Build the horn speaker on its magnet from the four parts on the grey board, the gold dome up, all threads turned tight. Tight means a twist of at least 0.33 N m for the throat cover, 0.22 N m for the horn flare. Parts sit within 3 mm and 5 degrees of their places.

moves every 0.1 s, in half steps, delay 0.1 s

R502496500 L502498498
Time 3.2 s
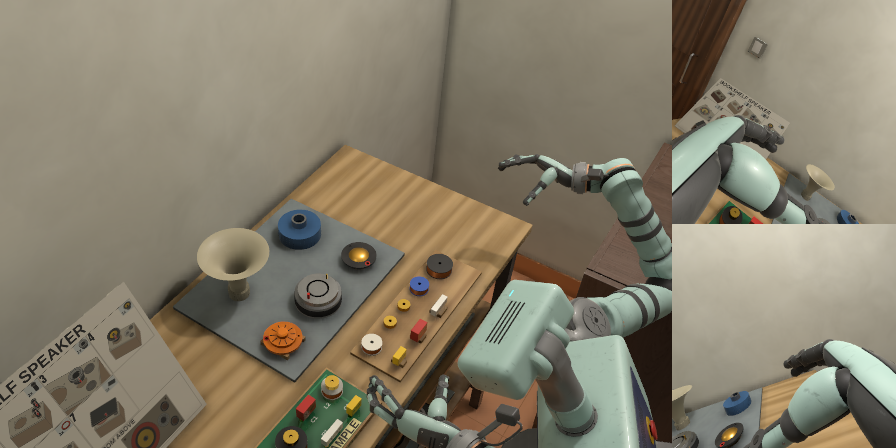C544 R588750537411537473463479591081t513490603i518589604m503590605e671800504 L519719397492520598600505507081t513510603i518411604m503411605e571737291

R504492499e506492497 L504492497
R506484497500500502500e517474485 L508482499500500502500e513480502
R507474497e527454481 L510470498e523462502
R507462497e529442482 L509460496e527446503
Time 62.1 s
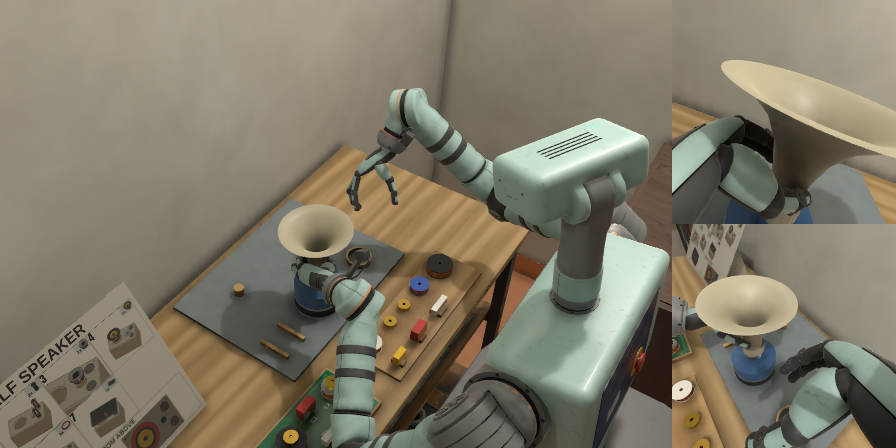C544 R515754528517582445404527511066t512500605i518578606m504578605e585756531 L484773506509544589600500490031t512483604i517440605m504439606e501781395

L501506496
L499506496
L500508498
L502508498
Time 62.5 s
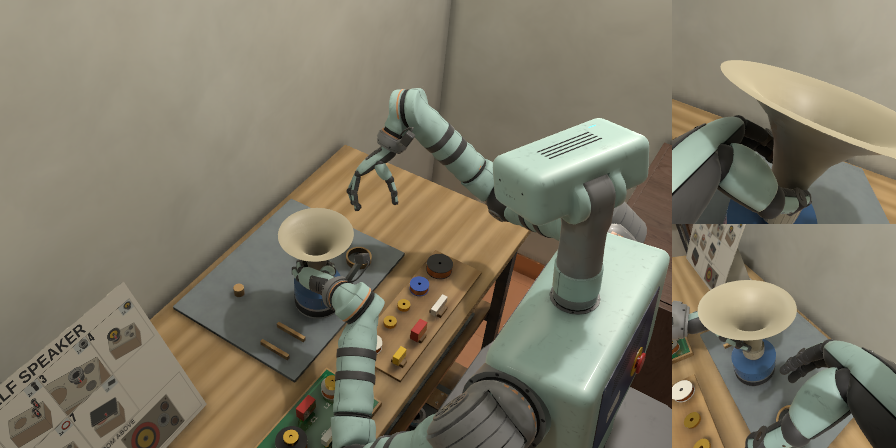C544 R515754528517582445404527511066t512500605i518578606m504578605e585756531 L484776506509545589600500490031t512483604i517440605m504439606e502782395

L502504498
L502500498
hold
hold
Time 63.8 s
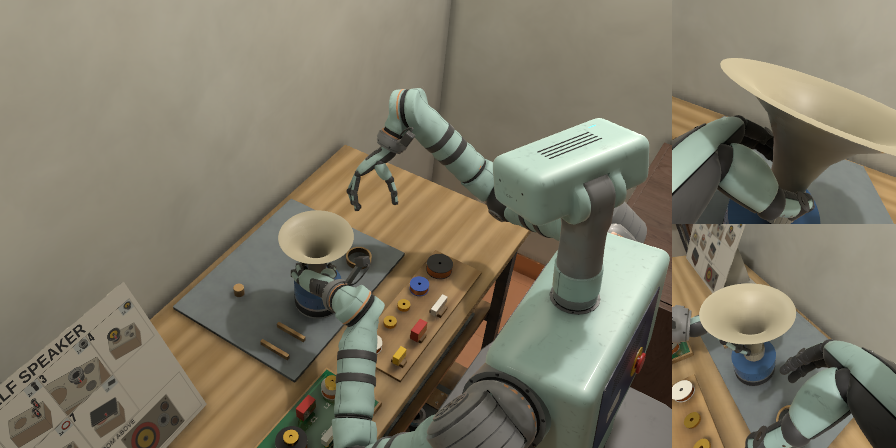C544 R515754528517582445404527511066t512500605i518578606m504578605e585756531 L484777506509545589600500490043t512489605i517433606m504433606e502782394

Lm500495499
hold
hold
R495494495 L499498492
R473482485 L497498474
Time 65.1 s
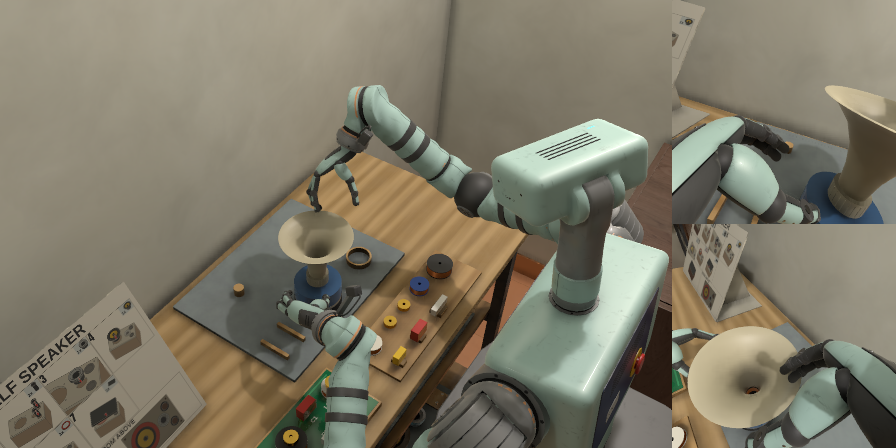C544 R494747520518582446404527510066t512500605i518578606m504578605e566748526 L479775482508551585600500490058t512496605i518425606m504426605e497782374

L488490459492500500500
L494494481
hold
hold
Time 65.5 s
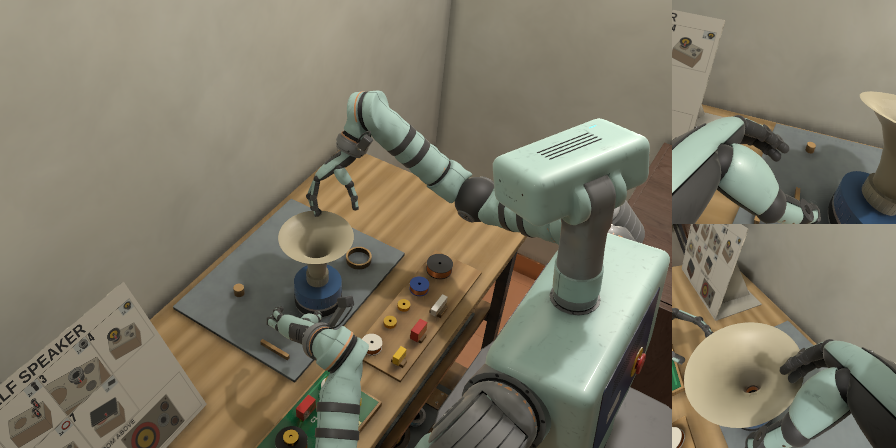C544 R494749519517582446404527511066t512500605i518578606m504578605e566750525 L475774472508557582600499490058t512496605i518425606m504426605e495780366

hold
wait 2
R504496499
hold
hold
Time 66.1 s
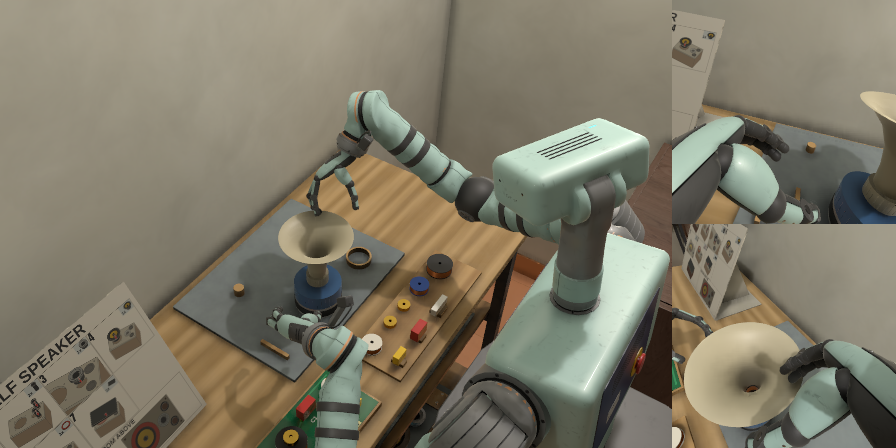C544 R494749520517582446404527511066t512500605i518578606m504578605e567750525 L475774472508557582600499490058t512496605i518425606m504426605e495780366

R502504500
R500508500
R500506500
R506504497
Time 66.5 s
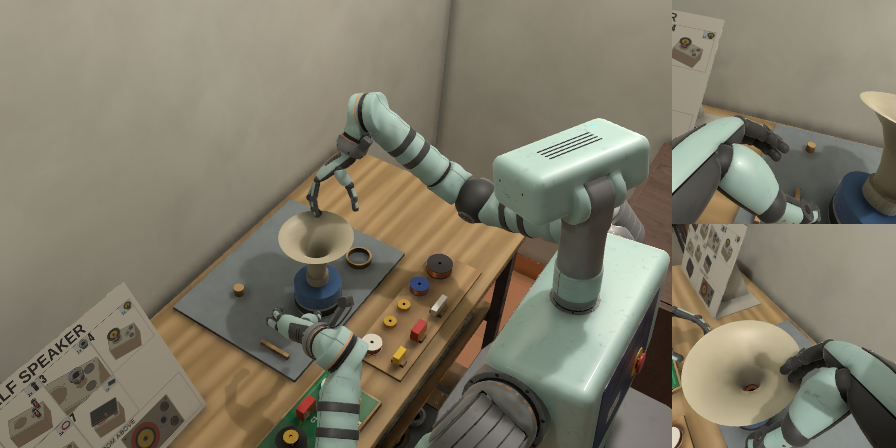C544 R494750520517582446404527511065t512500605i518578606m504578605e567750524 L475774472508557582600499490058t512496605i518425606m504426605e495780366

R527504493
R550502487m499502501e535524512
R568500459e549532513
R572500426m498501501e555532512
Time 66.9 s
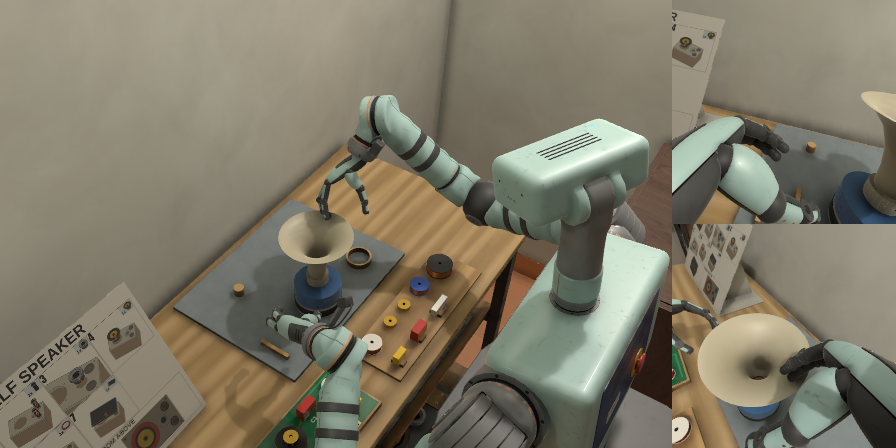C544 R501751517516583446404526511066t512500605i518578606m505579605e571753526 L475774472508557582600499490058t512496605i518425606m504426605e495780366

R542502401500498498500m498501501e526526497
R504502389e486516478
R459502398m497498501e448506461
R423504417m497497500e423498447
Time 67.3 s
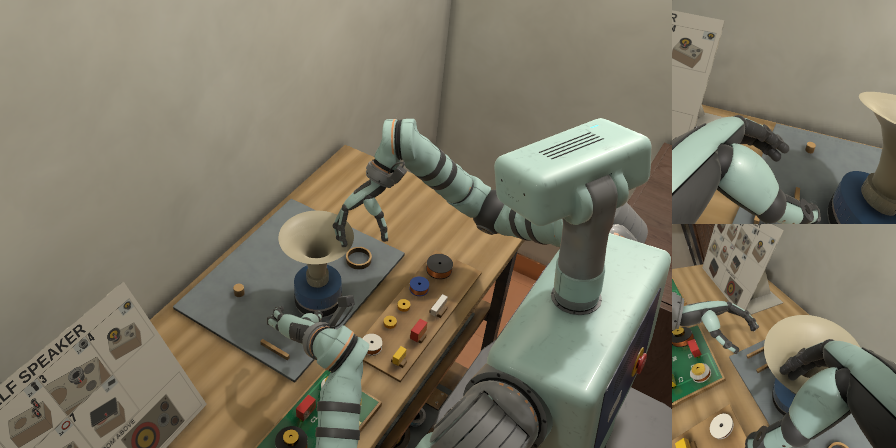C544 R506750496516583447404525511067t512500605i518578606m504582605e576759525 L476773472508557582600499490058t512496605i518425606m504426605e495780366

R402504455m498497500e416486441
R393502494e420474442
R403502536e433460460
R426502573m500503501e454452482
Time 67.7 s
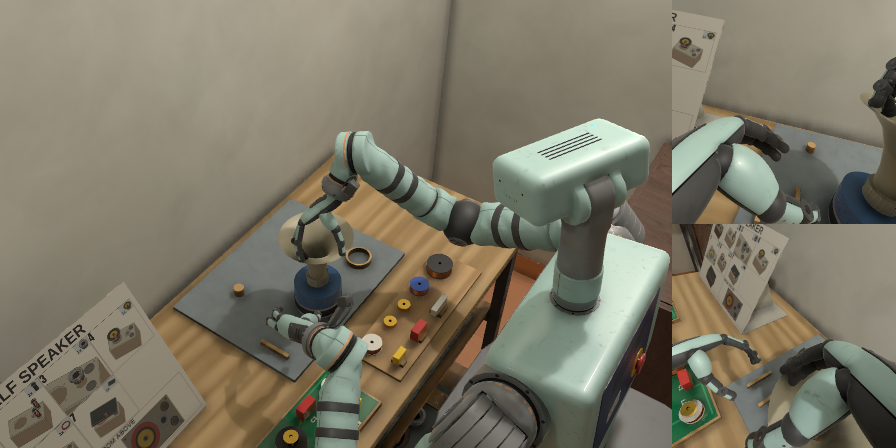C544 R484751491518582446404527510064t512500605i518578606m502574605e559755514 L475774472508557582600499490058t512496605i518425606m504426605e495780366

R463500598m501505501e479456508
R504500607m501508501e503468528
R545500599m501509500e532494541
R580500579m500510500e556518549
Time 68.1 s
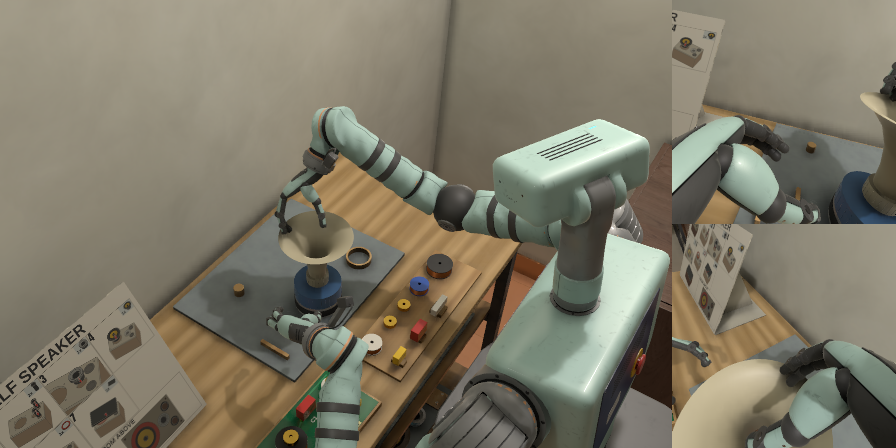C544 R479751512518582446404527510063t512500605i518578606m504573606e554746515 L475774472508557582600499490058t512496605i518425606m504426605e495780366

R603500542m499509499
R613500503m498508499
R602502459
R581502424e562536515
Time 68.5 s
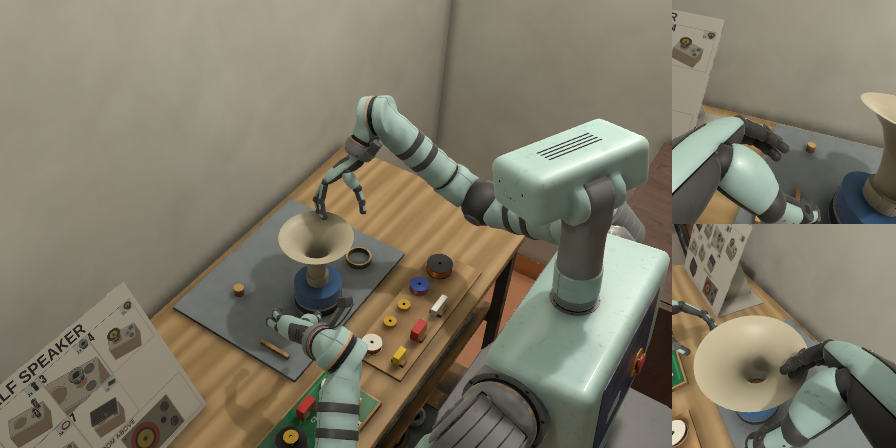C544 R501751517516583446404525511068t512500605i518578606m506584605e570753525 L475774472508557582600499490058t512496605i518425606m504426605e495780366

R542502399m497498501e521528494
R501502388m497496501e484516479
R458502396m497495501e448506461
R426502418m498494501e423496447
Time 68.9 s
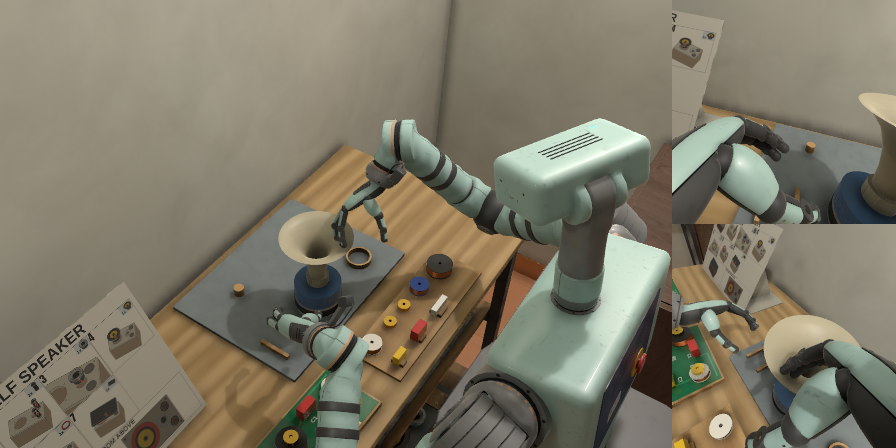C544 R506751496516583447404525511069t512500605i518578606m503585604e576759525 L476774472508557582600499490058t512496605i518425606m504426605e494780366

R402502455m499494502e416486442
R393502492m500494502e418472444
R405502534e435460459
R425502569e454452480
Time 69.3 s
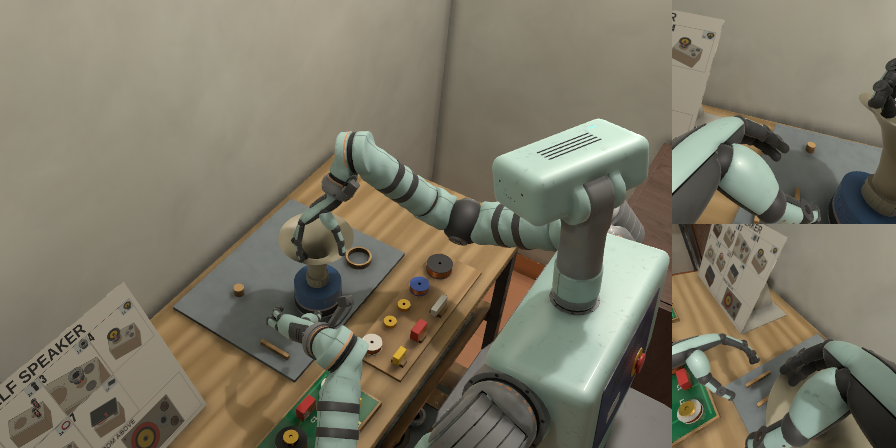C544 R484751491517583446404527510063t512500605i518578606m501574606e559755514 L475774472508557582600499490058t512496605i518425606m504426605e494780367

R463500594m501504500e479456506
R504500607m501507500e503470528
R547500601m501508500e532494541
R580500581m500509500e556518549
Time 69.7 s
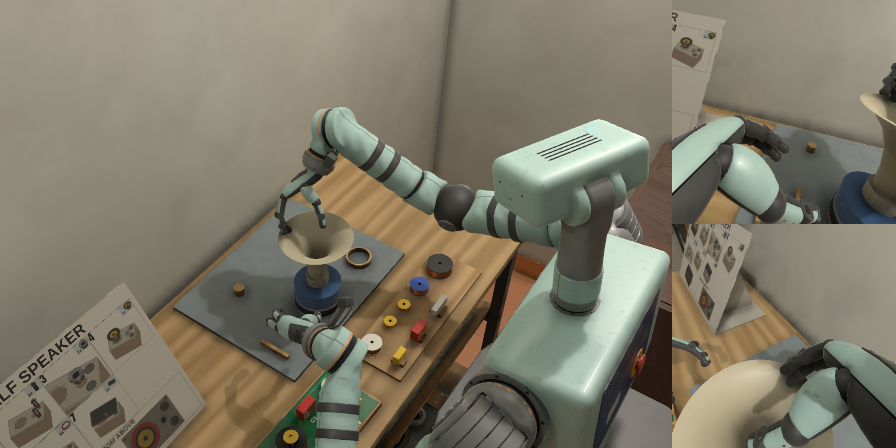C544 R479751512518582446404527510063t512500605i518578606m504573606e554746515 L475774472508557582600499490058t512496605i518425606m504426605e495780366

R601500542m500509500e576538549
R612500501m499508499e590546544
R602500457m498506499e583542531
R581502422e564534515
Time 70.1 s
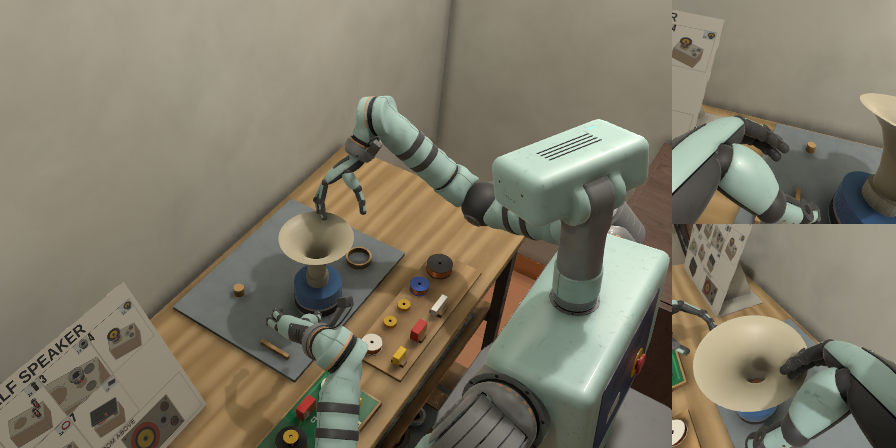C544 R501751517516583446404525511068t512500605i518578606m506583605e570753525 L475774472508557582600499490058t512496605i518425606m504426605e494780366

R542502399m497499500e526524497
R503502387m497497501e486516480
R458502396m497495501e446506461
R423502417m498494502e423496447
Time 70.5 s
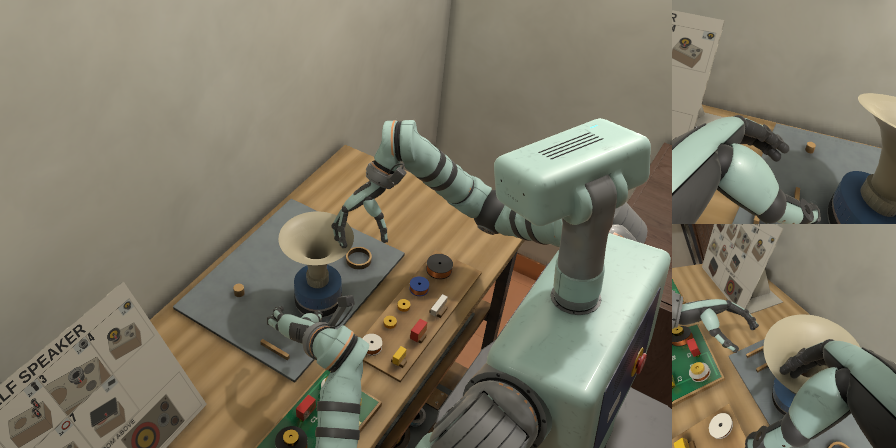C544 R506751497516583447404525511069t512500605i518578606m504585604e577759525 L476774472508557582600499490058t512496605i518425606m504426605e495780366

R402502453m499494502e416486442
R399502491e421476446
R421502515m501498501e444474462
R452502525e468478480
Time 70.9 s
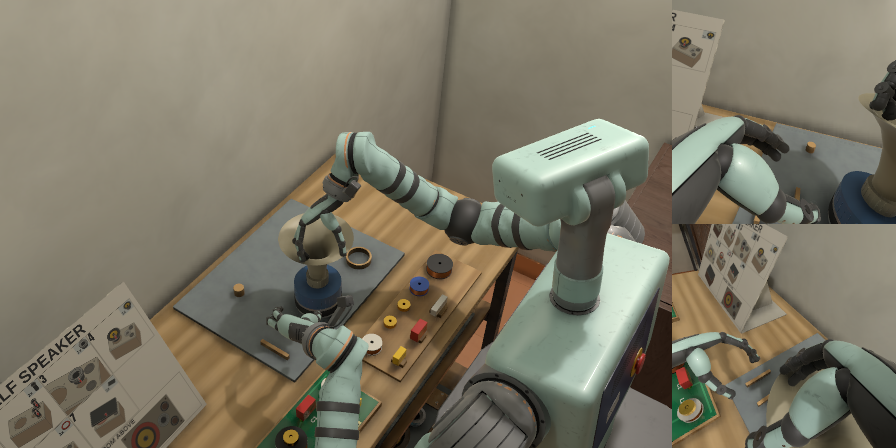C544 R485751491517583446404527510063t512500605i518578606m502574605e560756515 L475774472508557581600499490058t512496605i518425606m504426605e494780367

R479502516m501505500
R494500503m501506500
Rm501508500
Rm501509500
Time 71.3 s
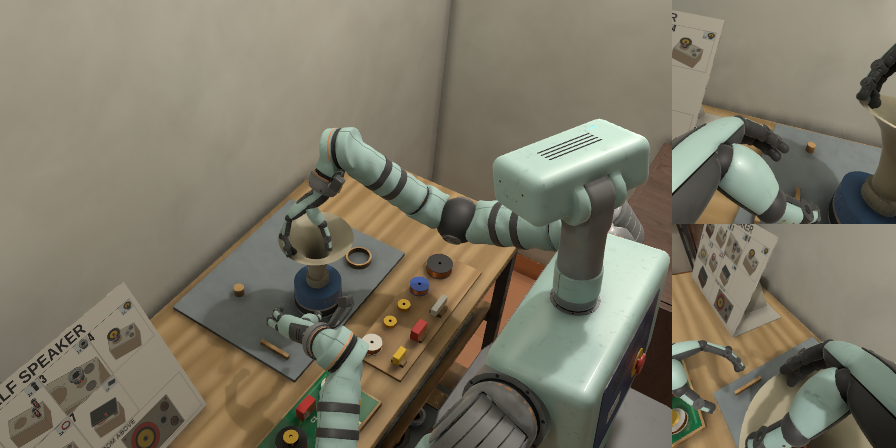C544 R481752494517583446404527510063t512500605i518578606m503573605e556752512 L476774472508557582600499490058t512496605i518425606m504426605e495780366

R498500498m501510500
R486500515m501510500
R478498537m500511500
R484498566m500511500
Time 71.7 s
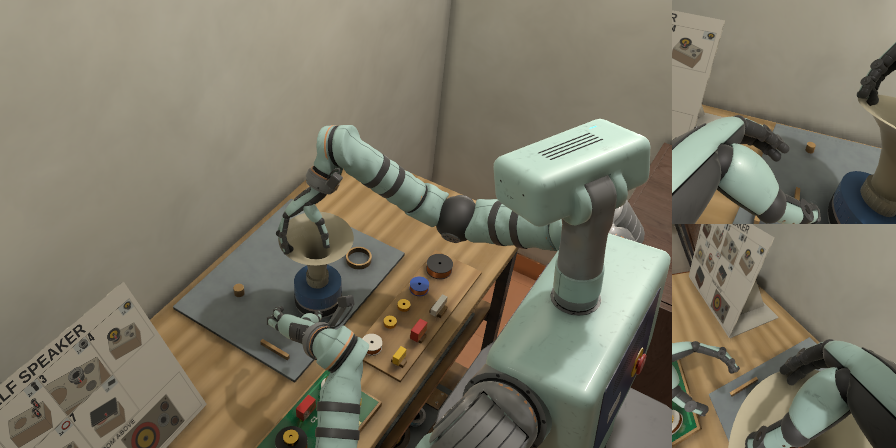C544 R479752497517583446404527511064t512500605i518578606m504575605e555751512 L476774472508557582600499490058t512496605i518425606m504426605e495780366

R501500591m500511500
R534502593
R568502579m499511500e544514539
R593502550
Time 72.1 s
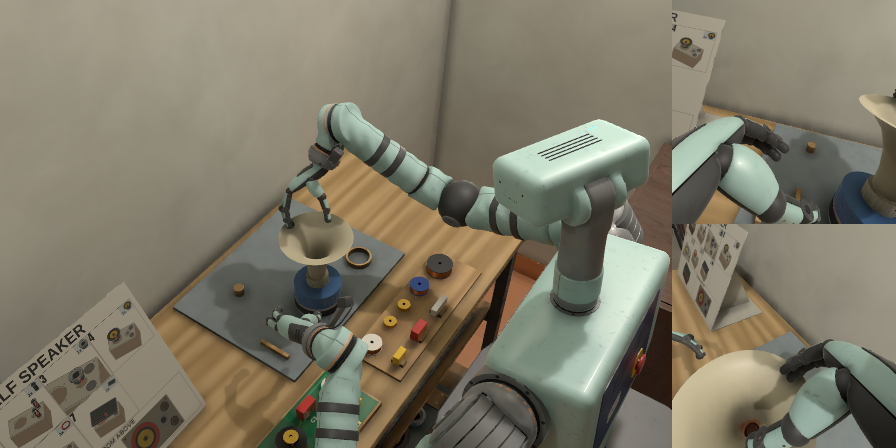C544 R483752515517582446404526510066t512500605i518578606m506579605e557746518 L475774472508557582600499490058t512496605i518425606m504426605e494780366

R605502515
R601502475
R588502439m497500500e571536521
R558502410m496496501e539530503
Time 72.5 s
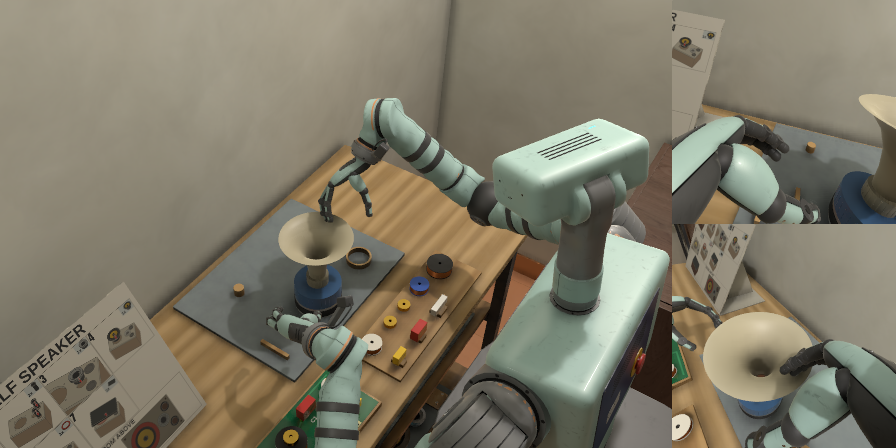C544 R503752516515583447404525511070t512500605i518578606m505588605e573755527 L475774472508557582600499490058t512496605i518425606m504426605e494780366

R525500394m496495501e506520489
R482500393m497494501e469510473
R447502404m498493501e439502458
R420502432m499493501e423494447
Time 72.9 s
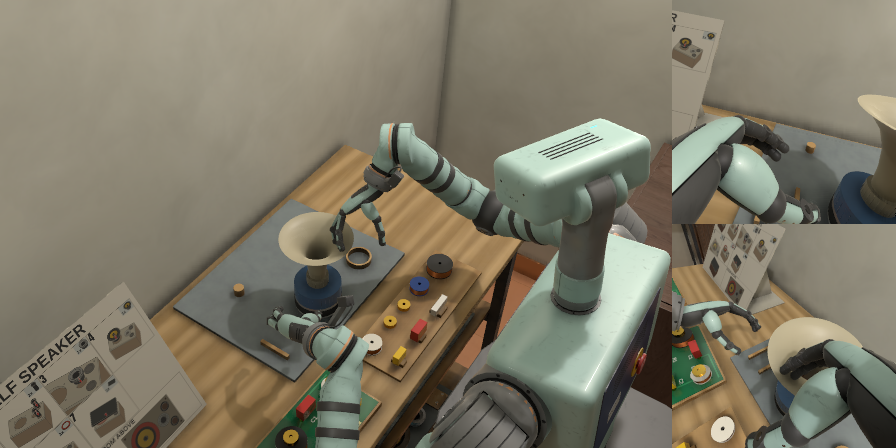C544 R505752495516583447404526511069t512500605i518578606m502584605e576759525 L476774472508557582600499490058t512496605i518425606m504426605e495780366

R404502463m500493501e418484442
R403502502m501494500e425472449
R409500535m501498500e438462463
R434500569m501501500e459456485
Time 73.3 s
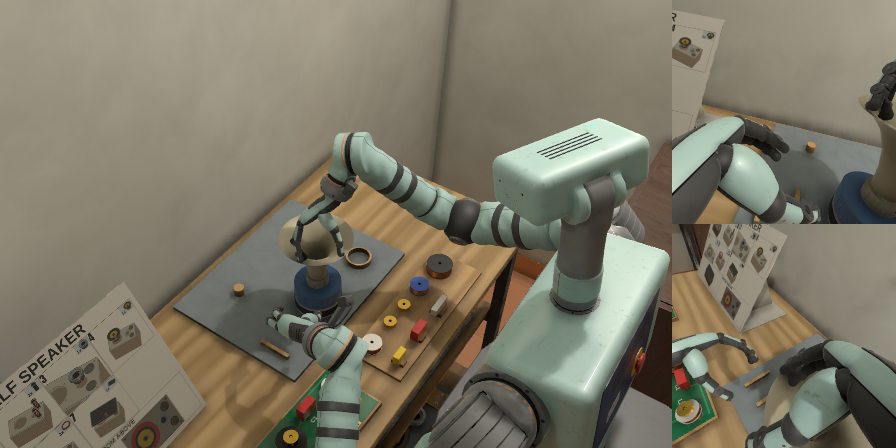C544 R484752492518582446404527510063t512500605i518578606m501574605e559755514 L475774472508557582600499490058t512496605i518425606m504426605e495780366

R464500592m501504501
R505500601m501506501
R540500596m501508501
R573500576m500509500
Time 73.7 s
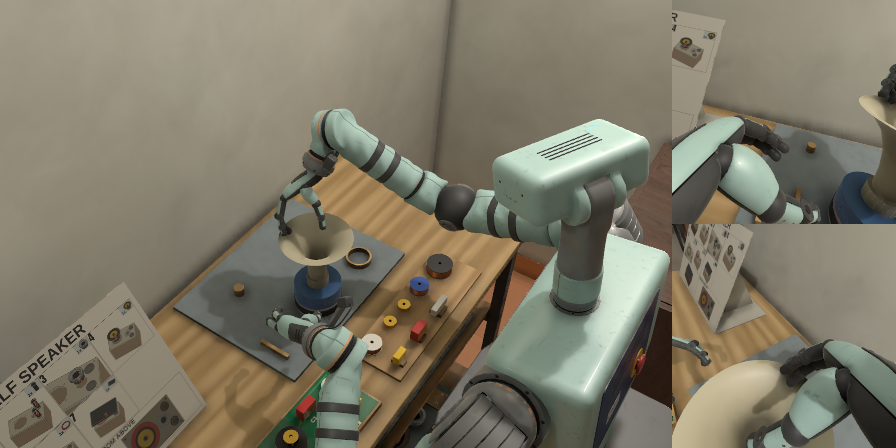C544 R479752512518582446404527510063t512500605i518578606m504573605e555746515 L475774472508557582600499490058t512496605i518425606m504426605e495780366

R596500547m500509500e567534542
R603500509m499508499e578544536
R599500475e579540532
R573502456m498503500e559530520
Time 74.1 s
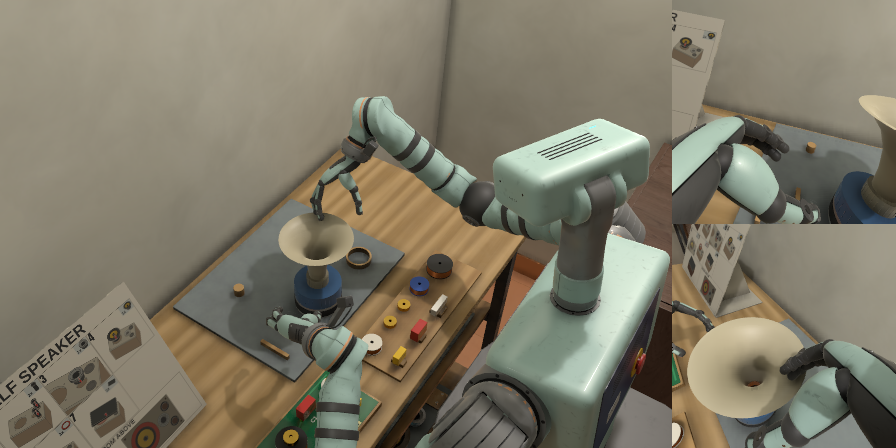C544 R499752518516583446404525511067t512500605i518578606m506582605e569753525 L475774472508557582600499490058t512496605i518425606m504426605e495780366

R542498453499498496500m497500501e530514509
R516482468502492498500m497498501
R495466487506478499500m497496501
R474474493520446500500m499496500
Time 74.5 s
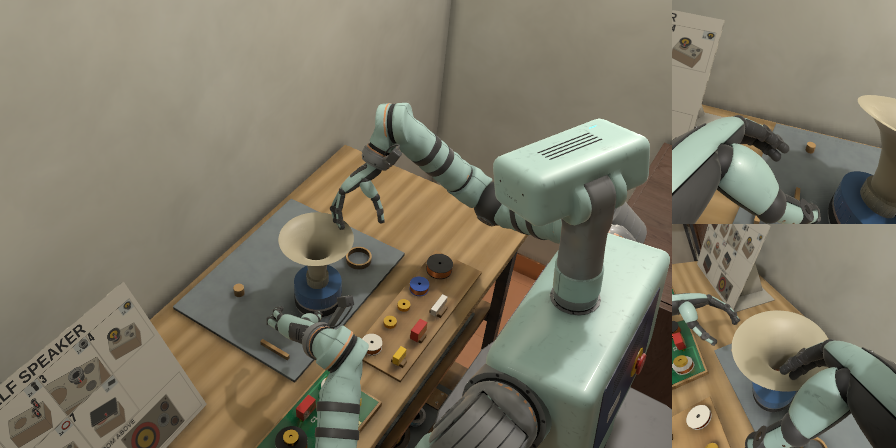C544 R506750511519584449404525507068t512500605i518578606m503583605e577756528 L475774472508557582600499490058t512496605i518425606m504426605e494780366

R458490492533414504500m500497500e429428493
R451498489540398507500m501498500e429418489
R453498488540396509500e433418480
R455498490541394511500e438426471
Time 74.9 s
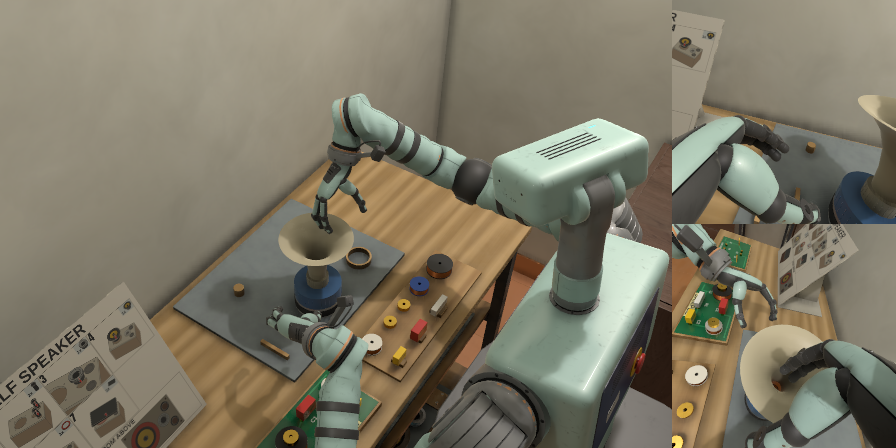C544 R497749511537593491417528452066t512500605i518578606m503579605e564740528 L475774472508557582600499490058t512496605i518425606m504426605e495780366

R460500491541394511500e445438466
R464506492534398510500e455458466
R471512495526398509500e465478468
R479526498516394507500e477494476
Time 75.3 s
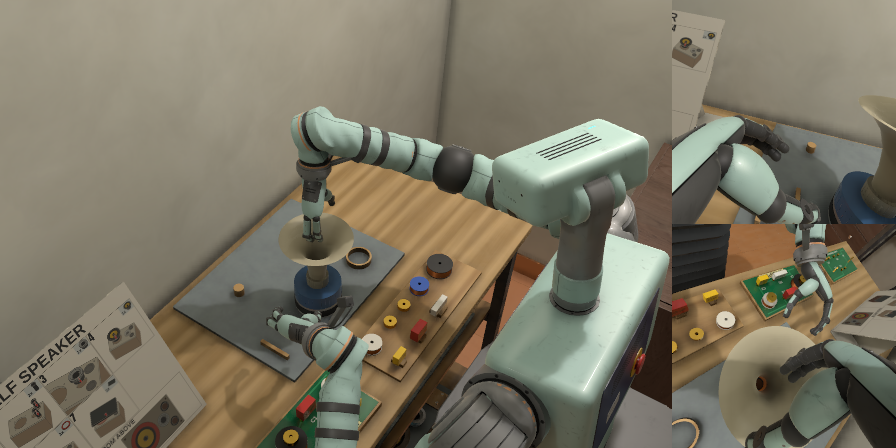C544 R488750511517590540471543415066t512500605i518578606m503579606e552727521 L475774472508557582600499490058t512496605i518425606m504426605e495780366

R486532499505394503500e484500481
R490532500500406502500e490504488
R492524500500428502500e492504489
R496510501500460500500
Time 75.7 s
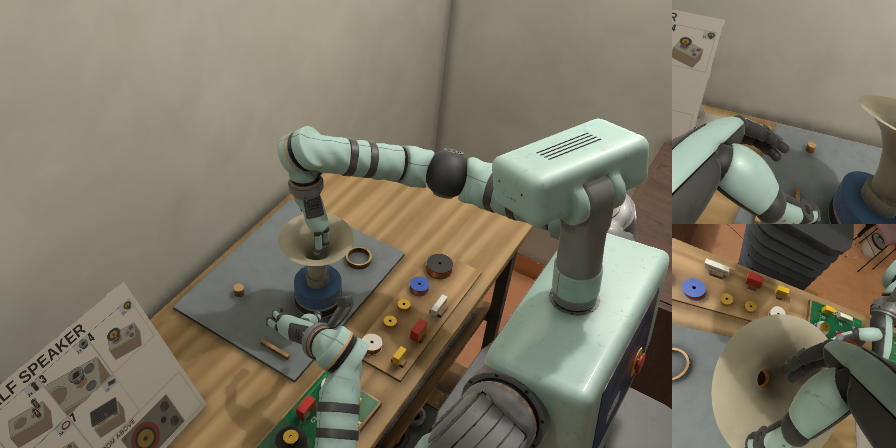C544 R482757511482588543535547419066t512500605i518578606m503579606e549726517 L475774472508557582600499490058t512496605i518425606m504426605e495780366

R502500500
hold
hold
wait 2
R504508499
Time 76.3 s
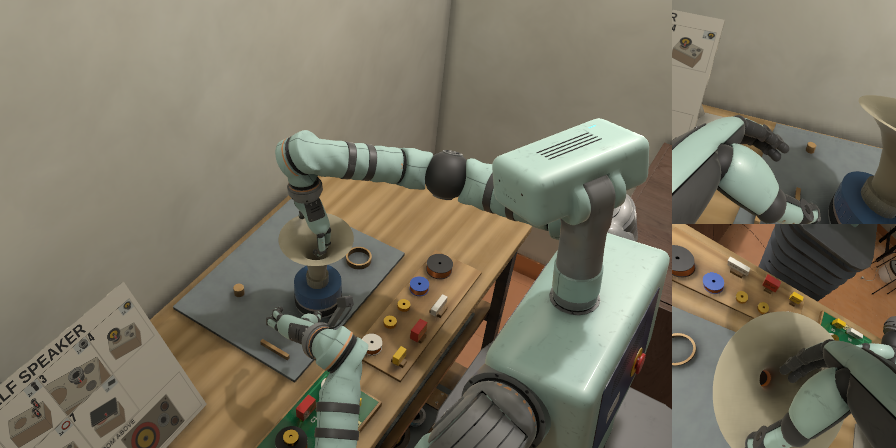C544 R482758511477588541544547423066t512500605i518578606m503579606e548726516 L475774472508557582600499490058t512496605i518425606m504426605e495780366

R504518499500500502500
R504516497
R506510497500508500500
R508508500498546500500
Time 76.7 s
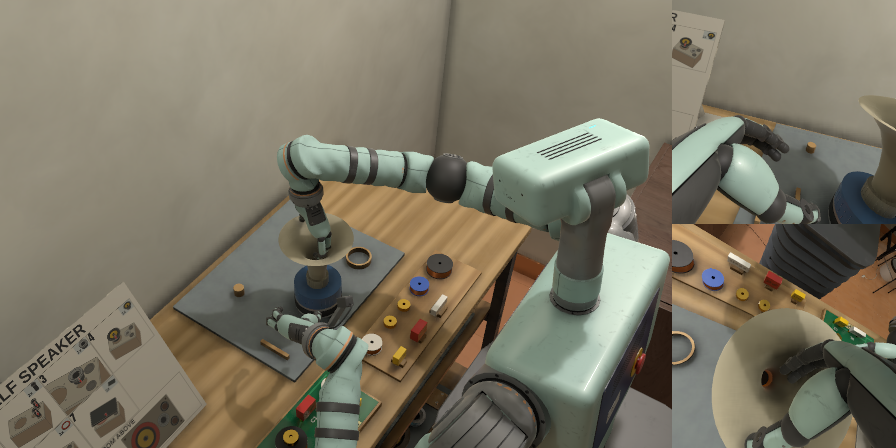C544 R482761511476588541543548423066t512499604i518578606m504577606e549728517 L475774472508557582600499490058t512496605i518425606m504426605e495780366

R513508502500586500500
R514506501500604498500t502504500m499505499
R516506499498610498500m499506499e521504523
R513506495500610500500t506505501m498507499e521506523
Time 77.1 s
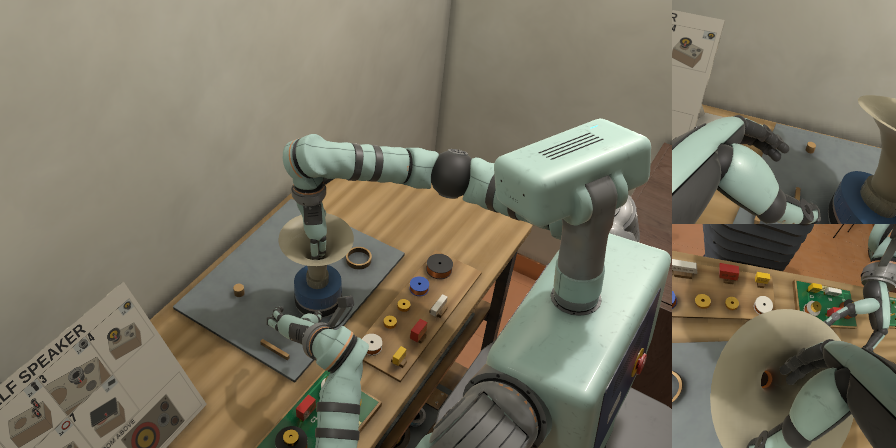C544 R485761511501588547498547412067t508497604i518578606m505575606e552728520 L476774472508557582600499490058t512496605i518425606m504426605e495780366

R513506493500610500500t509505501
R513506492498612500500t511505502m498508499
R508506490498612500500t509505501m497508499
R506508487498612500500t511505501m497508499
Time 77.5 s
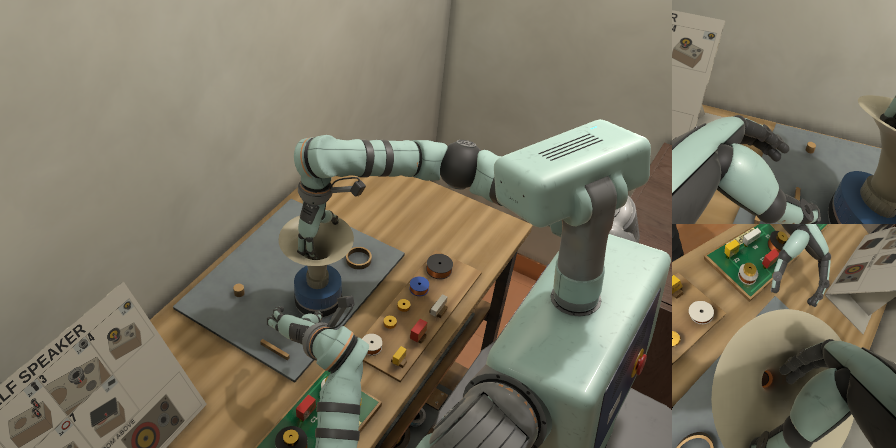C544 R489761509535588532434548442066t508499604i518578606m505576605e556726525 L476773472508557582600499490058t512496605i518425606m504426605e494780366

R504506489498604502500t511506501m496508499
R501508496498568502500t511506501m496509499
Rm496509499
Rt511507501
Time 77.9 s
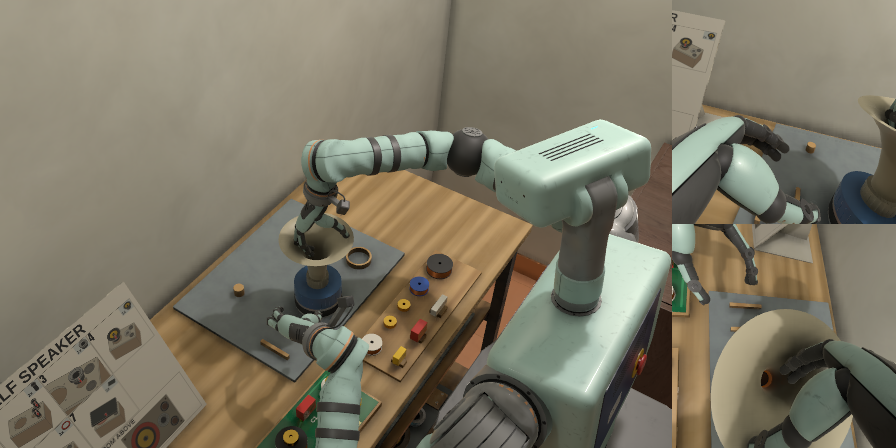C544 R489761506547588503412547496067t511498604i518578606m504577605e559721528 L476774472508557582600499490058t512496605i518425606m504426605e494780366

hold
R503504504t509505502i500503500m496512499
R507484503500506502500t508499502i500507500m496517498
R511460506498508502500t507497501m496517497e510484508
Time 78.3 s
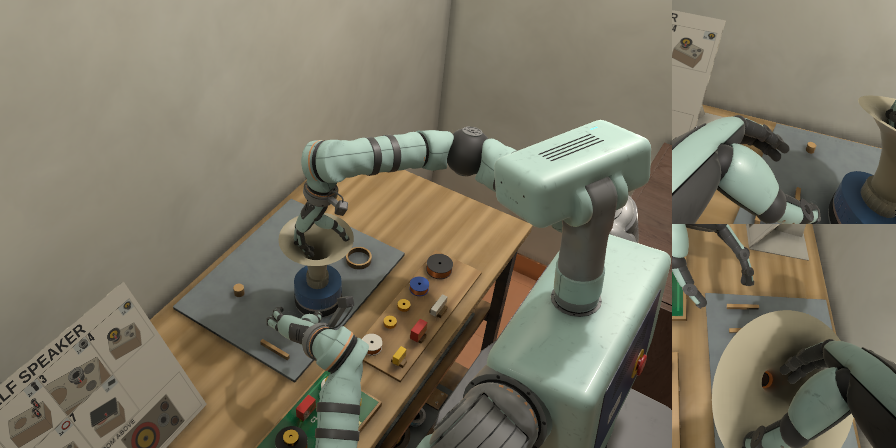C544 R489761506547588502412547497066t515500605i518579606m503578606e559721528 L476774472508557582600499490058t512496605i518425606m504426605e494780366

R524442520494506501500t499495499m498513497
R542440537490504500500t493496499m501503499
R567458563484502499500t492496499m503493502
R587480583479500496500m503491502
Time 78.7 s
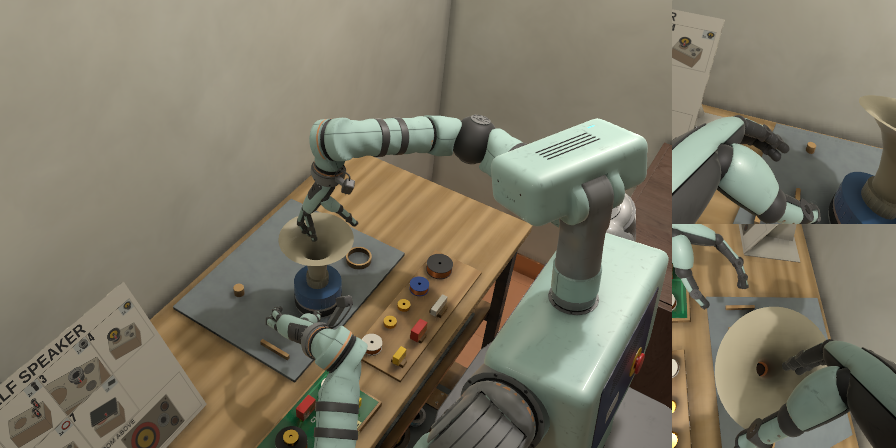C544 R494751510547588496412547498081t518496605i518586605m500595603e564716532 L475774472509557582600499490058t512496605i518425606m504426605e495780366

R592490591477498496500
R587494585477500496500m501496501
R567494565481500495500
R545494543489500496500e532508510
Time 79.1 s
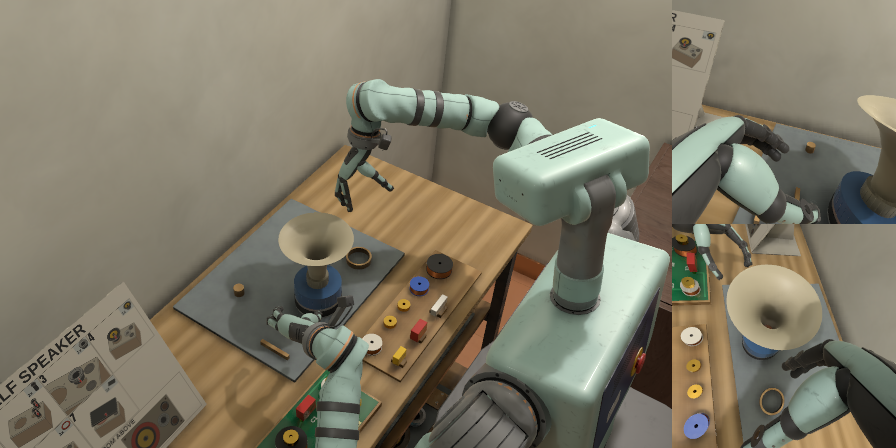C544 R513748528548586482412547490080t513494605i518585605m503586605e583717542 L476774472508557582600499490058t512496605i518425606m504426605e495780366

R522496518496500499500
R507498503
hold
hold
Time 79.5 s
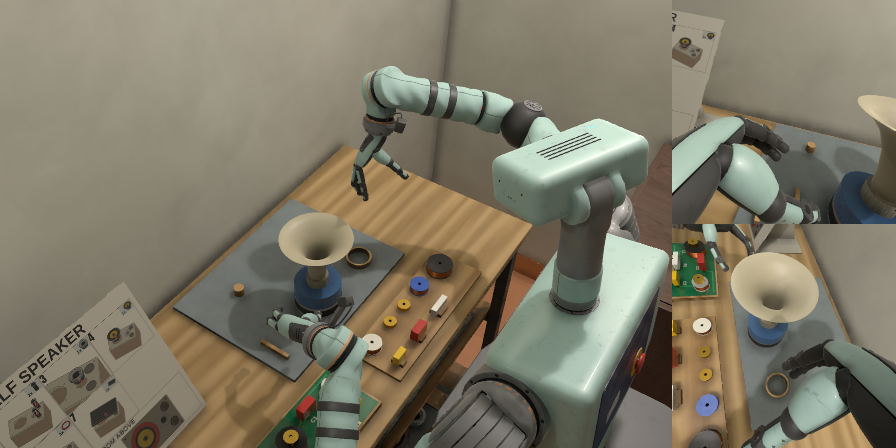C544 R519747534549584477413548488079t513493604i518585605m504585605e589718544 L475774472508557582600499490058t512496605i518425606m504426605e494780366

hold
hold
hold
hold
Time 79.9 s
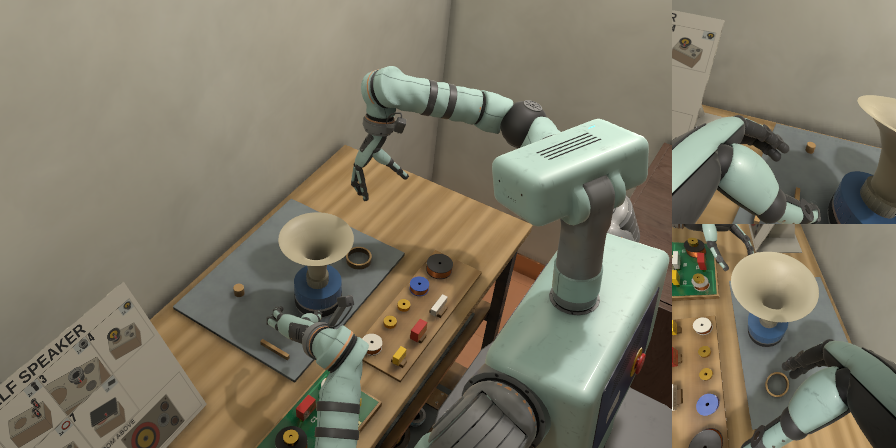C544 R519747534549584477413548488079t513493604i518585605m504585605e589718544 L476774472508557582600499490058t512496605i518425606m504426605e494780366

hold
hold
hold
